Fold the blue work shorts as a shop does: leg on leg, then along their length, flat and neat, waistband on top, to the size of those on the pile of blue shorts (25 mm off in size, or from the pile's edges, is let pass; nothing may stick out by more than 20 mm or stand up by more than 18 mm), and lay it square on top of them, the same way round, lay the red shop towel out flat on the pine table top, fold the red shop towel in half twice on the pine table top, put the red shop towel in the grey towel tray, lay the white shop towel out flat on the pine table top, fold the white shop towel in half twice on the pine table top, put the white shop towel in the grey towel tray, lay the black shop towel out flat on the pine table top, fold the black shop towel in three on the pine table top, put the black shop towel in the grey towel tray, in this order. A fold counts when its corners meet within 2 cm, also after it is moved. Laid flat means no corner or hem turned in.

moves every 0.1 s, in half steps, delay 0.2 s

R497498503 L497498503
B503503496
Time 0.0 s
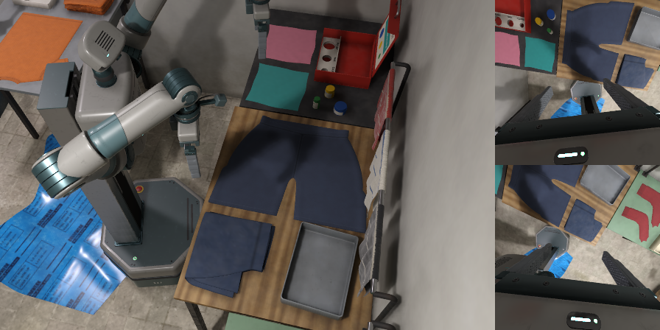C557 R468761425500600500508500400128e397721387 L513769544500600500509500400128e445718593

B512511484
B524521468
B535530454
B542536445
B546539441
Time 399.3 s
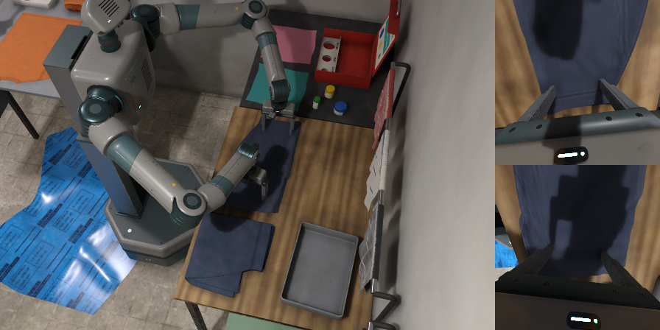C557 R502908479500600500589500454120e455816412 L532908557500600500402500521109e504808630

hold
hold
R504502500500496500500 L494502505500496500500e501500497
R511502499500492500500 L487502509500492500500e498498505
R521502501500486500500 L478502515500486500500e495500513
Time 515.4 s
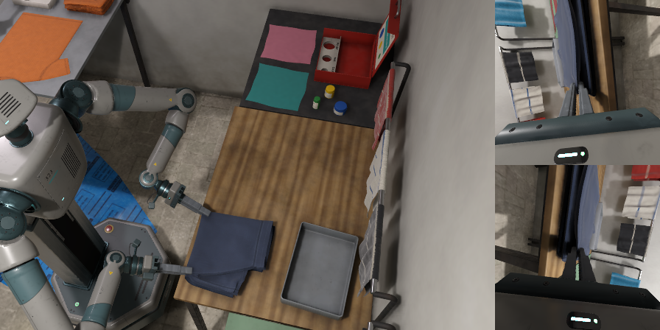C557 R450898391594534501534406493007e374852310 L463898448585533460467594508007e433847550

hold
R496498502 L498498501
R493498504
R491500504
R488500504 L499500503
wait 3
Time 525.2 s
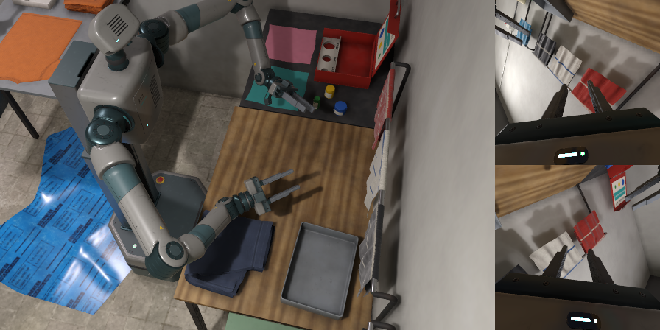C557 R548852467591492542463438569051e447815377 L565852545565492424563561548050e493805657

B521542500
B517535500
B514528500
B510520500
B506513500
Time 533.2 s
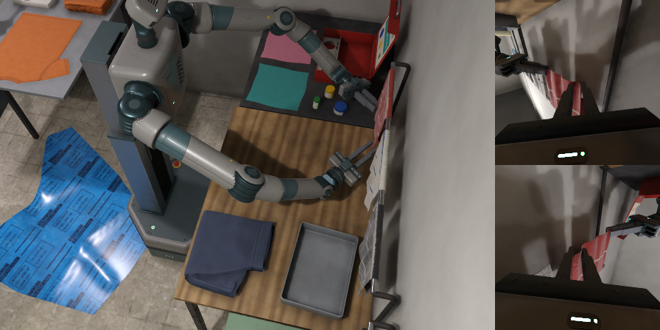C557 R621854500578484560438486577021e499818437 L630856545547484413588514545020e534818631

R498498498500500498490 L498498500500500500490
hold
hold
R496498501
L496496499
hold
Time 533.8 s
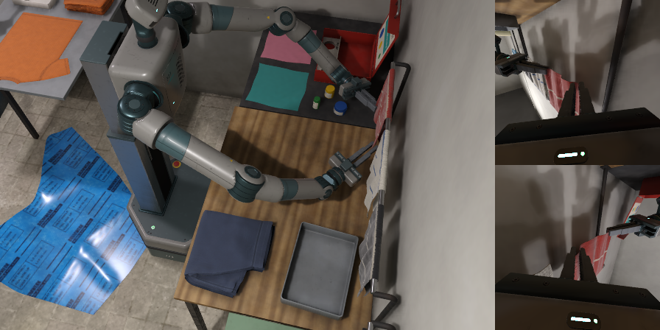C557 R621854499578484560438487577011e499818437 L630857545547484413588514545010e534818631

hold
hold
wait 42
R496496501500502500495 L496498501500500500490
R496496501500502500495
hold
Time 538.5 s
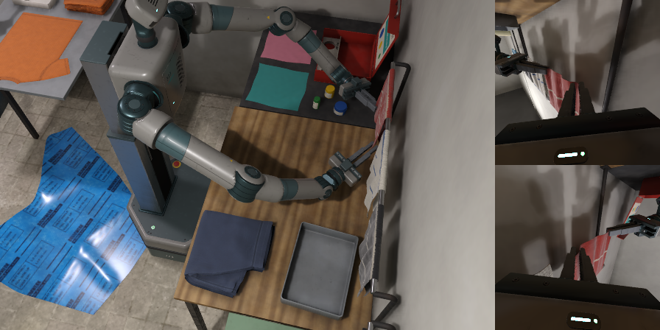C557 R621854500578484560438487577011e499818437 L630856545547484413588514545010e534818631

R496498499500500500500 L496496499
hold
hold
hold
hold
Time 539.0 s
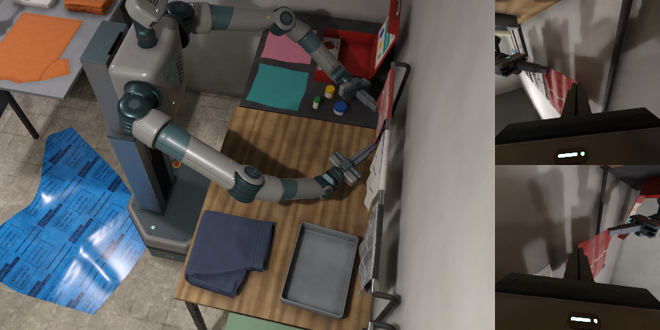C557 R621854499579484559439487578002e499818437 L630857545547484413588514545002e534818631

hold
hold
hold
hold
hold
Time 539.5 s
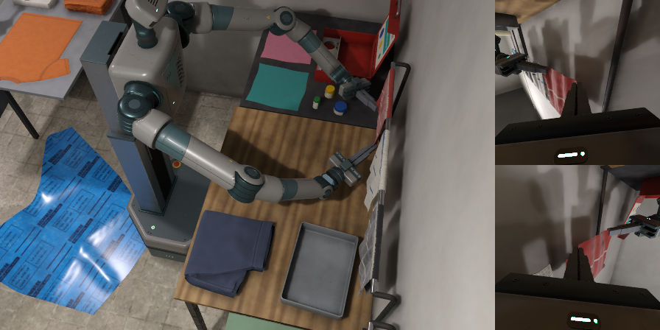C557 R621854499579484560439487578002e499818437 L630856545547484413588514545002e534818631

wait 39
R482496502503504504500 L484494504501496504500
R466494505503510510500e481492464 L467490507501490508500
R443488510506516515500e465492438 L445482513500482516500
R425478514509520519500e454494428 L429474516501480520500e468466603
R416472517511522521500e454494431 L419466515501478524500e460470606
R416466517511522521500e462482445 L417460513501478524500e460474594
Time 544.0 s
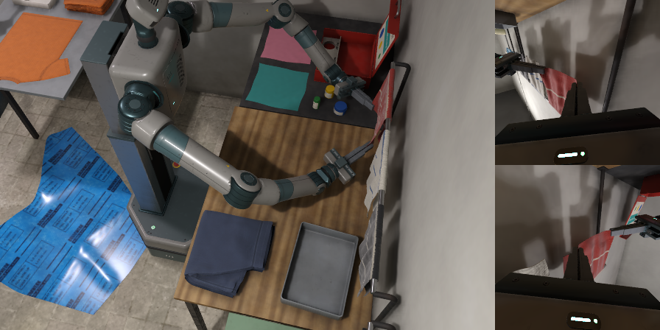C557 R614853501584488552446480582002e493817427 L623855546556488418583520553002e530813645

R420462517509522521500e476462457 L417458511499478524500
R421460515509522523500 L419454511499480524500
R423462514507518525500 L423454512501484526500
R427462512508514527500 L427452512506488527500
R429458510506508531500 L429452512508492531500
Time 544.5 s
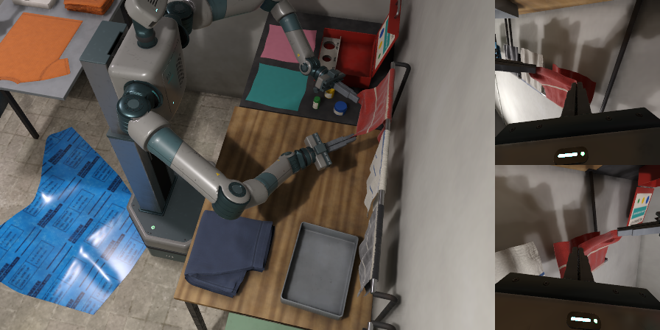C557 R597846504593499538464467587002e488809417 L607846550569499428568534565002e522807663

R431454511505504534500 L429450510510496533500
R431448509505502536500e496386486 L431446511511498535500e485382522
R431444511505502536500 L431444511511500535500e482372517
R431440511505502536500 L433440513511500535500e479370509
R433438511503500536500 L435438513511500535500e473378508
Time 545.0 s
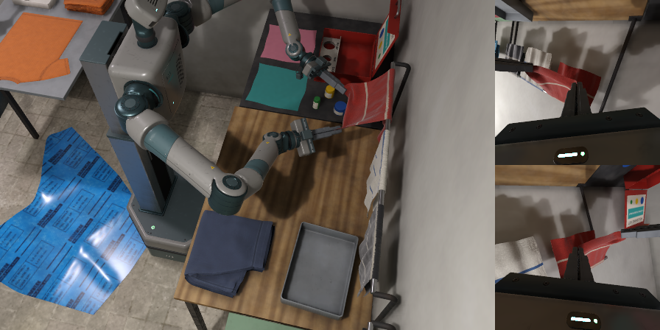C557 R583836506592519534477456587002e486789413 L593836552570519431557543570002e518786670

R439432508505500536500 L439434510511498535500e469382506
R441430508505500536500 L441432510511498535500e466380499
R446426507505502536500 L445430507511500535500e462374491
R452426506505500536500 L452428506511500535500e459364479
R462434505505500534500 L460432503508500531500e460370469
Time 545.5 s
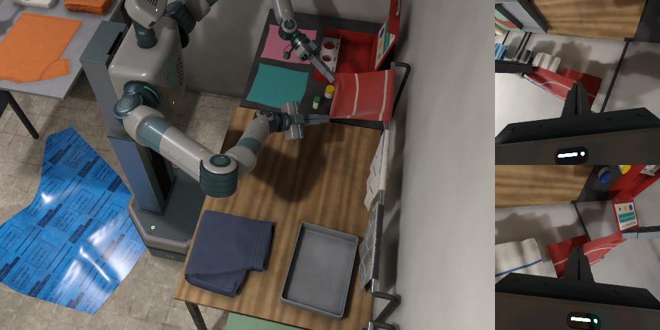C557 R571823509585540535489449585002e481762414 L581823555563540433546550573002e510761672

R470442502504498528500 L470440502508500527500e462378461
R476448501503498524500 L476448501505500524500e464394460
R480452501505498520500 L482452502505502522500e467416468
R482456502504498518500 L484456502503502520500e473440477
R484460502504498518500 L486456502502502518500e478458485
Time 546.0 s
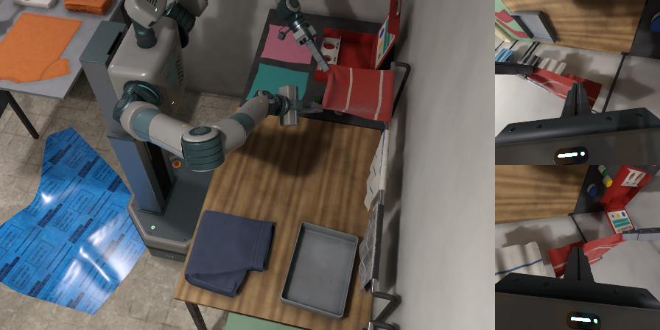C557 R565811509575555537498445584002e472739419 L575811555553555435536554576002e502737667

R484462502502498516500 L486458502502500516500e483468490
R486460502502498516500 L486460500502500514500e487482496
R486464502502498514500 L484464500502502514500e495500505
R488466500504498512500 L486468498502502512500e504518514
R486472500502498512500e470430565 L486470500502502512500
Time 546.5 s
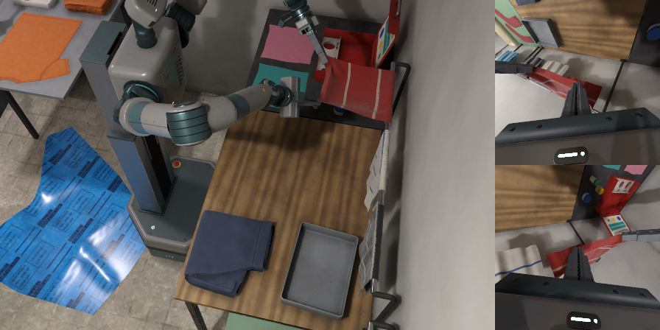C557 R562803510567562540504443582002e465722428 L573803556546562436531557577002e497731665

R490472499502500512500e473434568 L488472500502502512500
R494468501503500510500e482464535 L490470499502502512500e512528513
R496466501503500508500e496510482 L488470500502502512500e513528510
R490458499504500512500e508558426 L488458500502502514500e517530508
R485440496505498522500e516580407 L486440498503502522500e520528501
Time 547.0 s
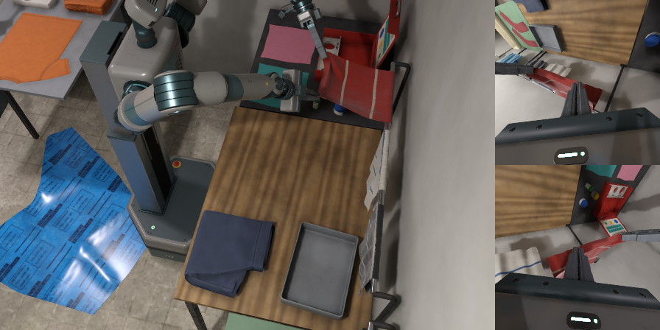C557 R561797510563566541507442581002e459711437 L571797556539566436527558577002e498736669

R481422494508496527500e518574421 L485420496506504527500
R482412498510494531500e520556451 L483410496506504529500
R482418502510494527500 L484416498504506528500
R486432504507496523500 L488432500503504522500
R490454501504496516500 L492456499502502514500
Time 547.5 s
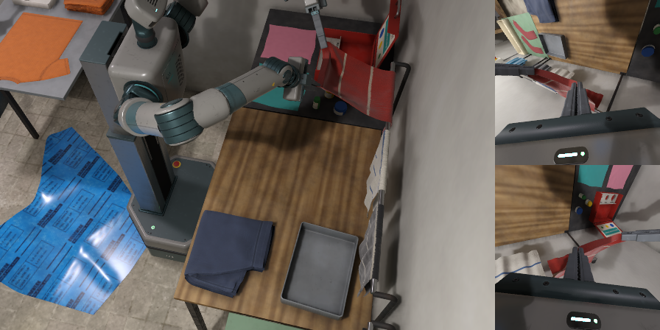C557 R559782510549574546516441579002e461723423 L569782556526574438518559578002e501737667

L496476499501500508500
hold
hold
hold
R496498501
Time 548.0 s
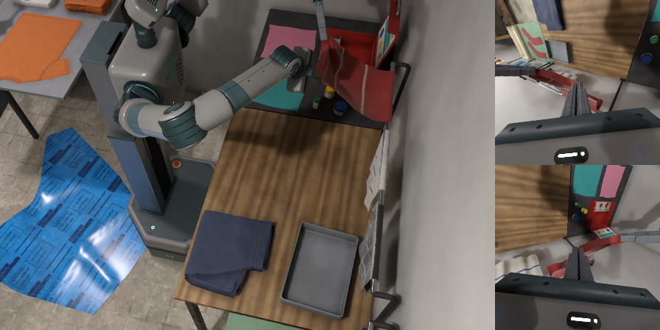C557 R558777510543576548519441578002e463725423 L568777556520576438515560579002e502736664

hold
R498498500
hold
hold
hold
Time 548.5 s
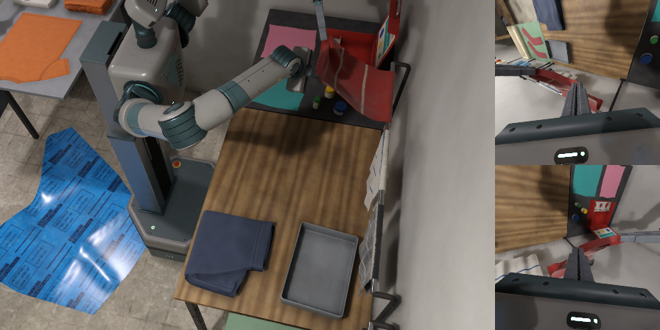C557 R558777510543576548519440578002e463725423 L568777556520576438515560579002e502736664

hold
hold
hold
hold
hold
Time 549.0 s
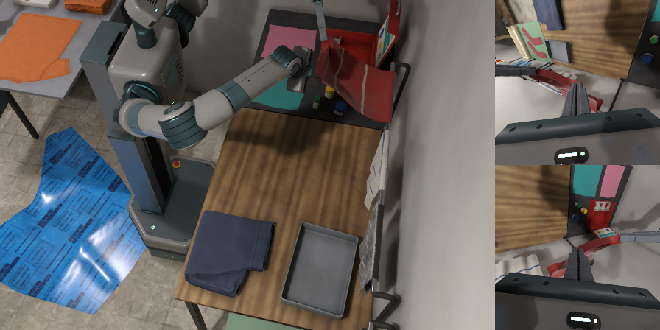C557 R558777510543576548519440578002e463725423 L568777556520576438515560579002e502736664

B493500500
B479500500
B462501500
B450501501
B446501501
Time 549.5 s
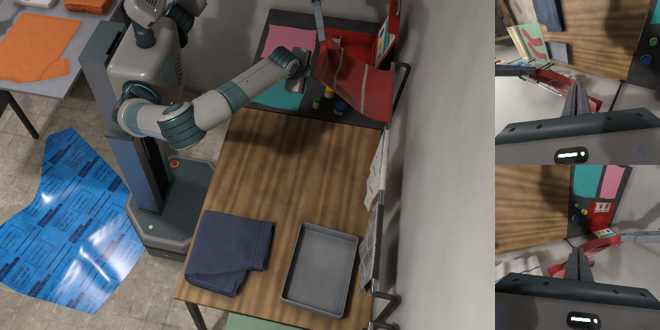C557 R553778511543577548519440578002e455724425 L563778557519576438515560579002e495736666

B449500501
B459500500
B476500500
hold
hold
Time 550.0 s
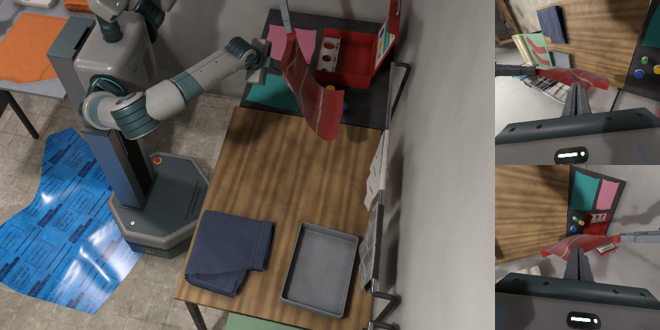C557 R527776518544576548518441578002e434725430 L537776564521576438515560579002e473736671

hold
hold
hold
hold
hold
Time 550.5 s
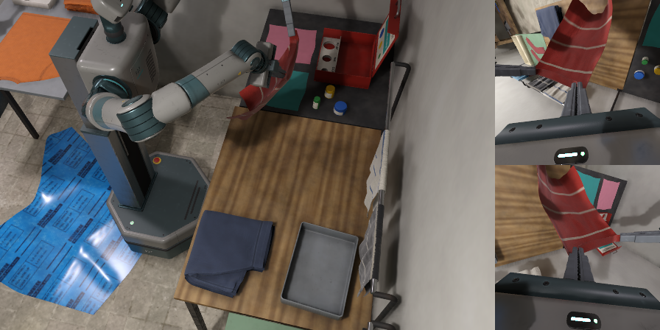C557 R529777517543576548518440578002e434724430 L540777563520576438515560579002e473736671

hold
hold
hold
hold
hold
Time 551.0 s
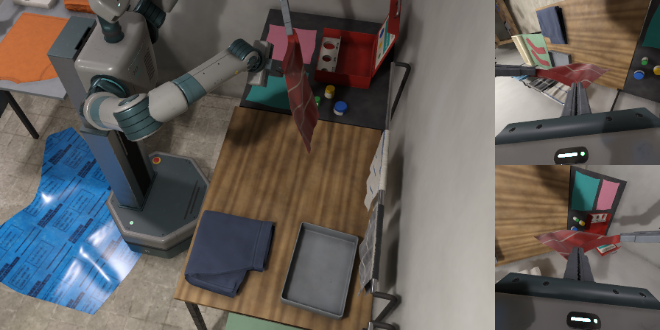C557 R529777517543576548519440578002e434725430 L539777563520576438515560579002e473736671

hold
hold
hold
hold
hold
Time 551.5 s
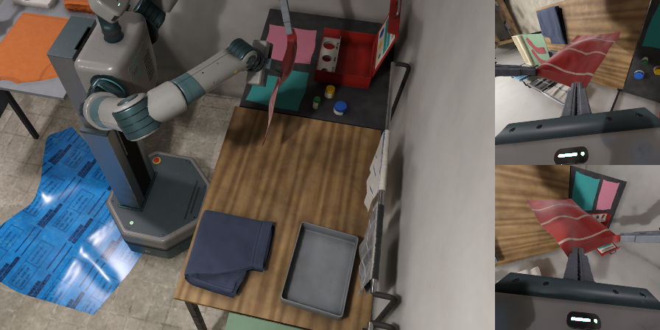C557 R529777517543576548518440578002e434725430 L539777563520576438515560579002e473736671

hold
hold
hold
hold
hold
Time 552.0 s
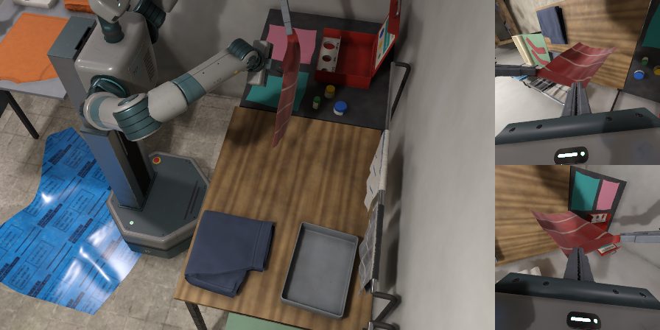C557 R529777517543576548518440578002e434725430 L539777563520576438515560579002e473736671

hold
hold
hold
hold
hold
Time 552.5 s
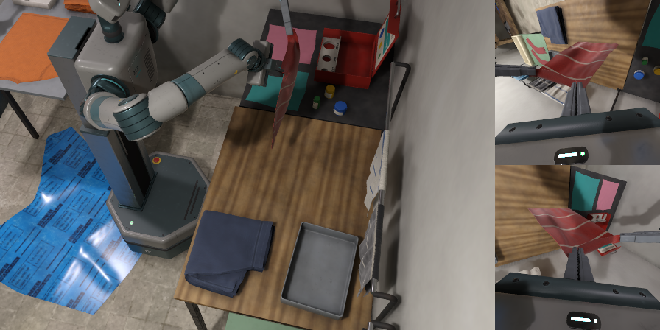C557 R529777517543576548518440578002e434725430 L539777563520576438515560579002e473736671

hold
hold
hold
hold
hold
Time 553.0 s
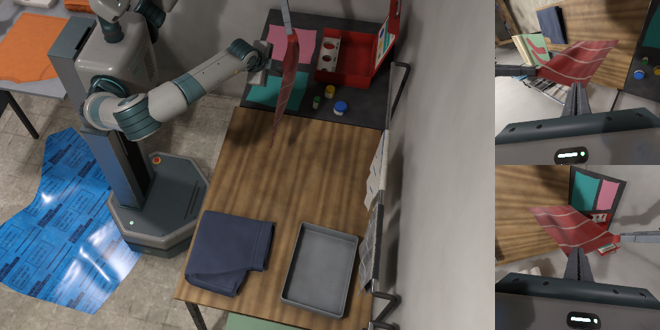C557 R529777517543576548518440578002e434725430 L539777563520576438515560579002e473736671

hold
hold
hold
hold
hold
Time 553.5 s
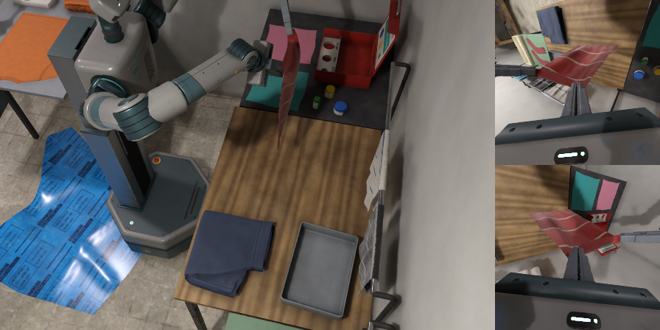C557 R529777517543576548518440578002e434725430 L539777563520576438515560579002e473736671

hold
hold
hold
hold
hold
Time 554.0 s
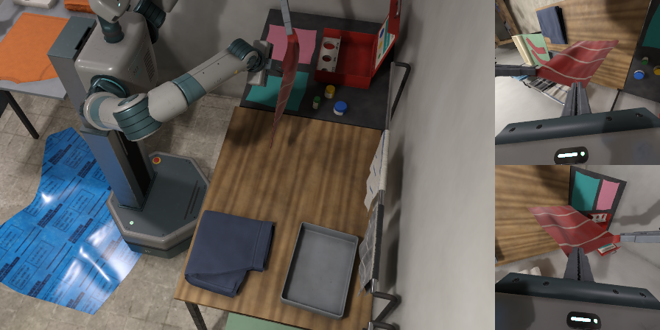C557 R529777517543576548518440578002e434725430 L539777563520576438515560579002e473736671

hold
hold
hold
hold
hold
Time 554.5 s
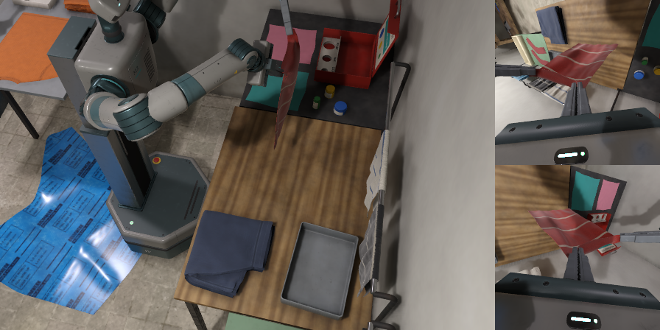C557 R529777517543576548518440578002e434725430 L539777563520576438515560579002e473736671

hold
hold
hold
hold
hold
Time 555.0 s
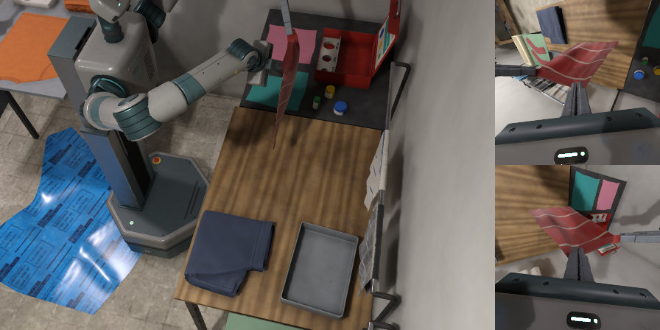C557 R529777517543576548518440578002e434725430 L539777563520576438515560579002e473736671

hold
hold
hold
hold
hold
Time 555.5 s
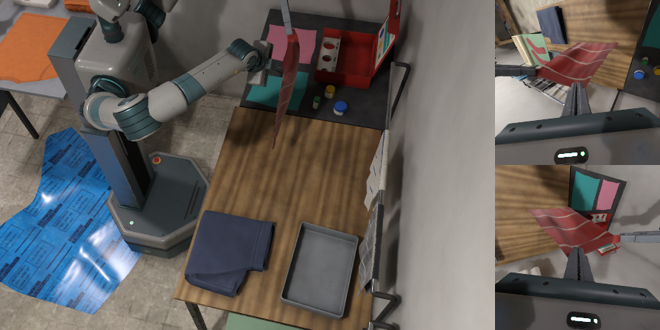C557 R529777517543576548518440578002e434725430 L539777563520576438515560579002e473736671

R500500498 L500498498
R509502495 L509502495
R523504491500500498500 L523504489500500498500
R542510484499500496500 L542510482499500496500
R558514478e535526507 L558514478e535510463
R565518473499500494500e540530509 L565518475499500494500e539510459
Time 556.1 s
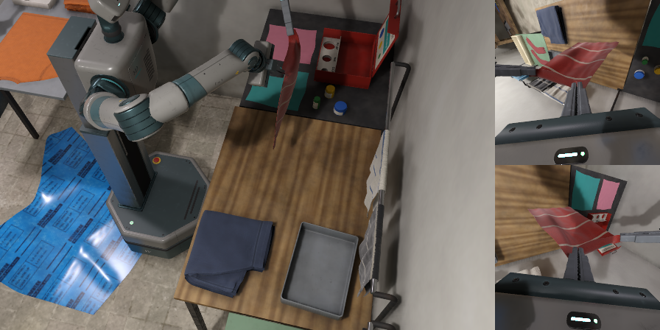C557 R531777517544576548518440578002e436726430 L541777562520576438515560579002e475737669

R567518473499502494500e540530509 L567520475e541512456
R567520473499502494500e541534509 L565520475499500494500e541516456
R565520475499502494500e542534511 L565520475497498494500e543520456
R565524475499500494500e542536511 L565522475497498492500e541522456
R565524475499500492500 L565524475497498492500e541524456
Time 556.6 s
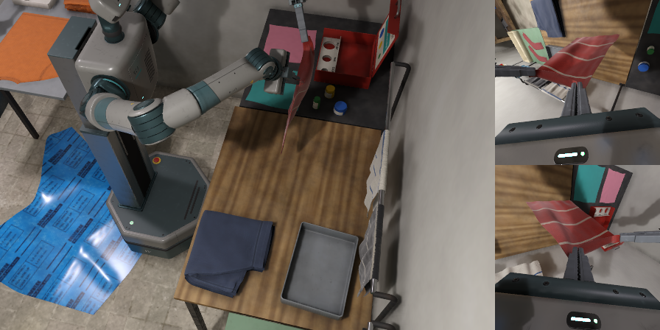C557 R545781511546575547516440579002e444732432 L555782557522575438518560578002e483739661

R565526473499500492500 L565526475499500492500e542526454
R563528473499502492500 L565528475499500492500e542528452
R561530474 L563530473e542530450
R561532476499502494500 L561532474e542534448
R559534476 L559532474499498496500e542540450
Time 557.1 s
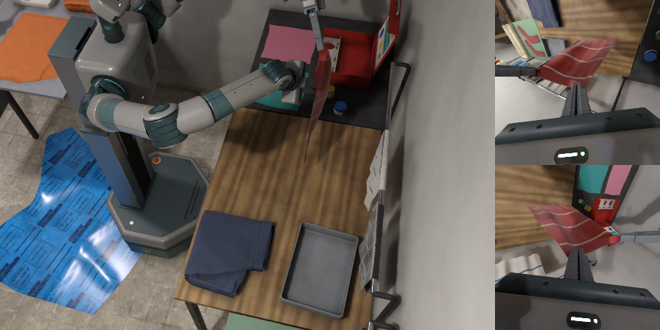C557 R560788506550573547514440579002e451739434 L571788552526573437521560578002e490744653

R559536476499500496500 L557536476e542552454
R557538476499500496500 L555540476499498496500
R555542476 L556542478497500496500
R551546477499500496500 L553544477497500496500
R550546479 L550546479
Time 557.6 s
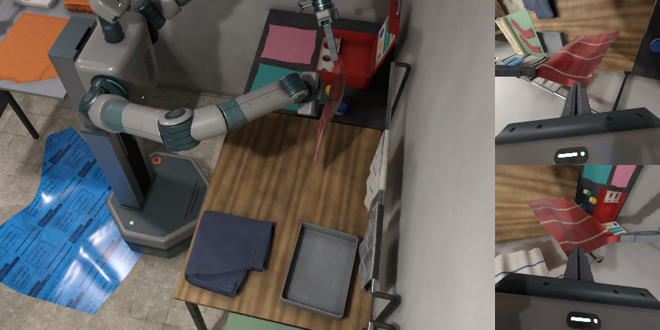C557 R572795501551572547512440579002e459749437 L582795547527573437521559578002e498753644

R540540481 L540540483499498496500
R528530486499502496500 L528530486
R513516492 L515516492
hold
hold
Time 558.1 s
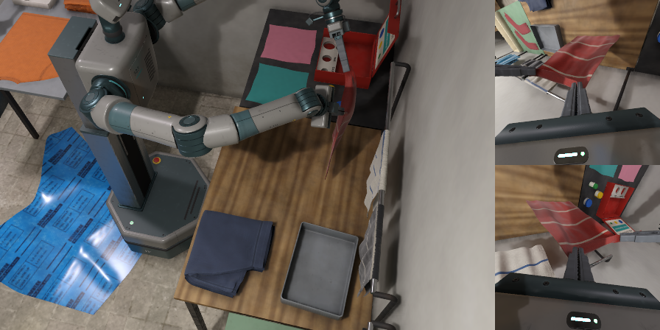C557 R582804497552571546512440579002e464757439 L592804543529572436522560577002e503760637

hold
hold
hold
hold
hold
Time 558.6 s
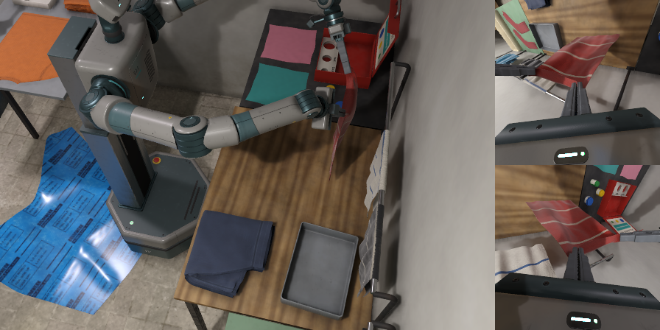C557 R582804497553571546511440579002e464757439 L592804543529571436522560577002e503760637

hold
hold
R490510501500500502500e507504507 L492510501500500502500e503504492
R482522504501500504500 L486522504
R469538506 L474538505501500504500
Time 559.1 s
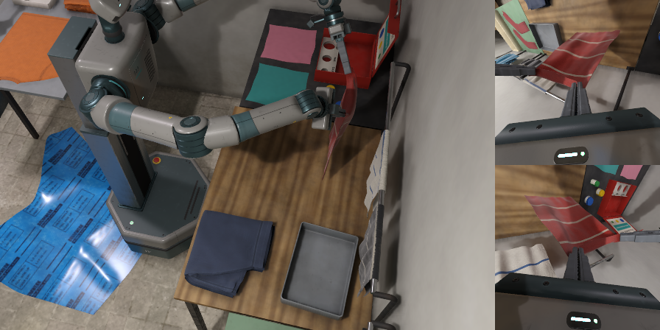C557 R582804497553571546511440579002e464757439 L592804543529571436522560577002e503760637

R457546508501500504500 L463546509501500504500
R447552511501500506500 L453552508501500506500
R443552512503500508500e487508478 L449552509501500508500
R439550512503498510500 L445550511503502510500e495510523
R439548512503498510500 L443548512503502510500e493506523
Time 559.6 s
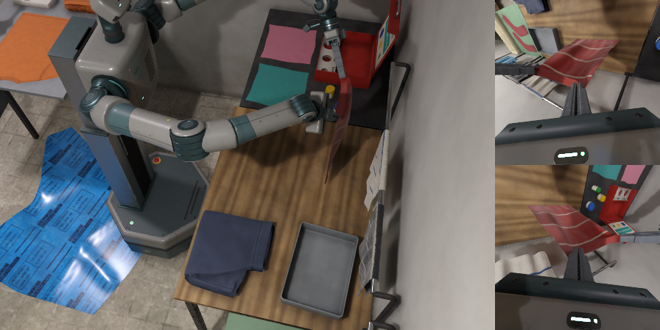C557 R575813499551573546513440579002e461757434 L586813544527572437520560577002e502762643

R437546512501500508500 L439546512503500510500e491502525
R437544512501500508500 L435544513501500508500e490504530
R435542513501500508500 L435544515501500508500
R435542515501500508500 L435542515501500508500
R437544514501500508500 L435544513501500508500
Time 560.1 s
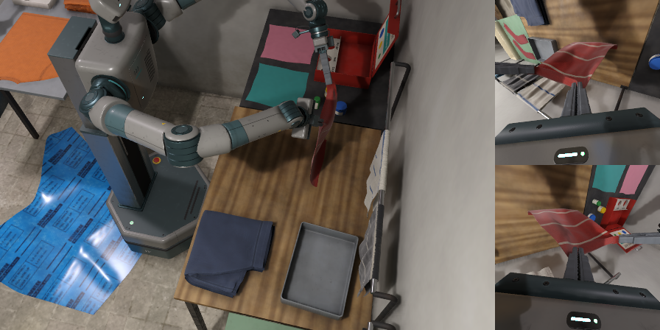C557 R563823501547575547517440578002e457756429 L575823547523575438517560578002e499761650

R439546512501500508500 L437544512501500508500
R437546512503498508500e490504487 L437546512501500508500e493506521
R437546512503498506500e490500489 L437546512501500508500
R437546512503500506500e493500491 L437546512
R437546512503500506500 L437546514501500506500
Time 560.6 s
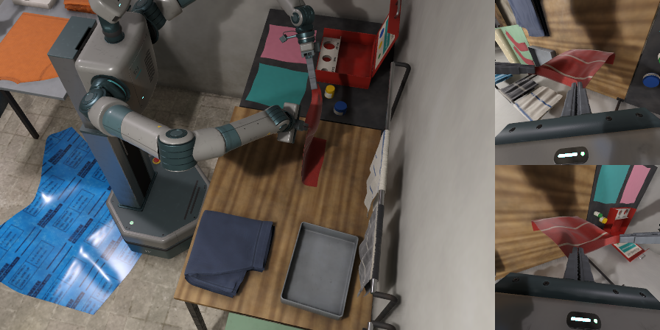C557 R551833504542577548520440577002e454755426 L562833549519576438514560579002e496762656

R437546512503500506500e496522484 L439546514501502506500
R439548512501500506500e496526482 L439546512501502506500
R439548514501498508500e495536478 L439548512501500506500
R439548514e495546474 L439548510501500506500e496520519
R439548512503500506500e494550473 L439548512501500508500e497532521
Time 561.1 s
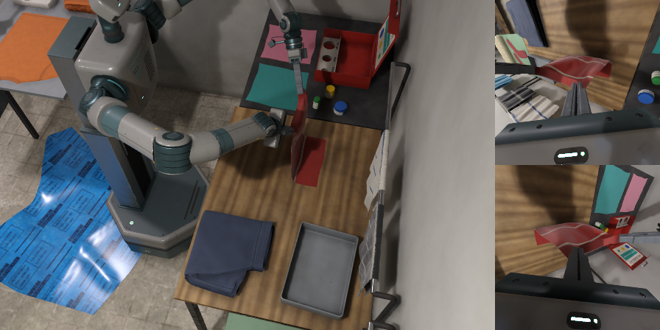C557 R538843507540577549522440577002e451757423 L550843552515577438512560579002e494763661

R439548512503500506500e494550473 L439548512e497536523
R439548512503500506500e495550474 L439548512501500506500e495542525
R439548514503500506500e495544480 L439548512501500506500e497540523
R439548514503500504500e493550479 L441548512499500506500e495542525
R441550514503500504500e493550479 L441548512e494546527
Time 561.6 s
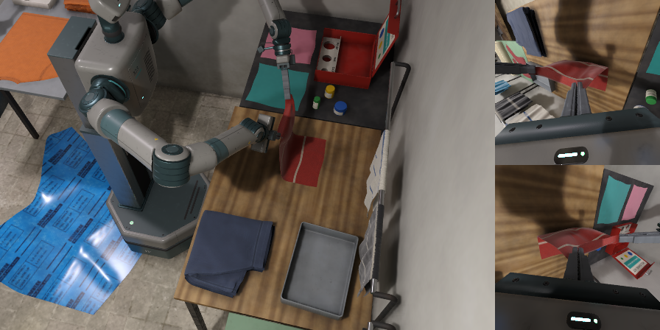C557 R526853509536578551524440576002e450765417 L538853555512578439509560579002e493769667

R441548514 L441550512499500504500e495542521
R441550512502498502500 L441550512e494538519
R441548512502500502500 L441550512e493544521
R441550512502500502500 L441550512498500502500e491550523
R441550514502500502500 L441550512
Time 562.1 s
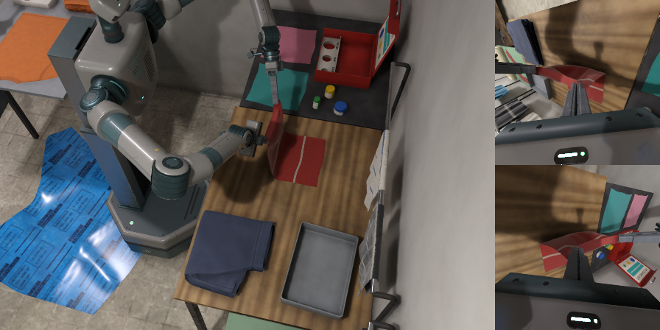C557 R515864512534578552525439575002e448774413 L526864557510578438508561579002e491777672

R441550514502500502500 L443548512499500504500
R441552512502500502500 L443550512
R441550512502500502500 L443550512
R443550512504498501500 L443550512498500502500
R443550512 L443550512498500502500
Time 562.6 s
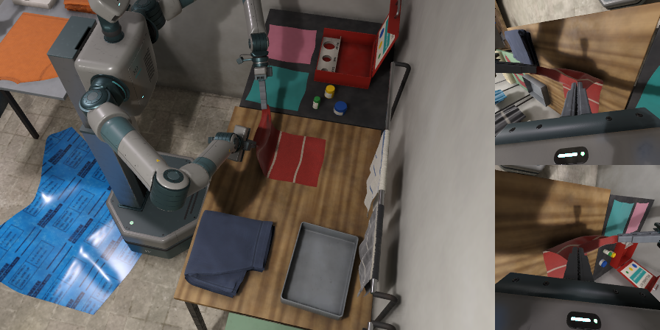C557 R502876514533578553526438574002e446786410 L514876560508578438506562578002e489785676

R443550512504500501500 L443552512499502504500
R443550512 L443552512499502504500
R445552511504500501500 L445552511496500503500
R445552511 L445552511496500503500
R445552511504498501500 L445552511494500501500
